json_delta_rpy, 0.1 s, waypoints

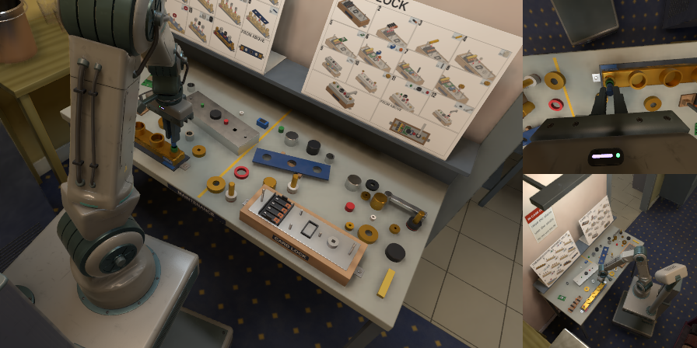R 419 72 98, 0 0 -100, 23 97 0, 12. Base. Camera -171 -319 745, 65 15 -75, 34 -93 11

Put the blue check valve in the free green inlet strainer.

{"arm": {"position": {"x": 0.0, "y": 0.1, "z": -4.1}, "rotation": {"roll": 0.0, "pitch": -0.2, "yaw": 0.0}, "grip": 0.00}, "base": {"forward": 0.0, "left": 0.0, "turn_left": -0.1}}
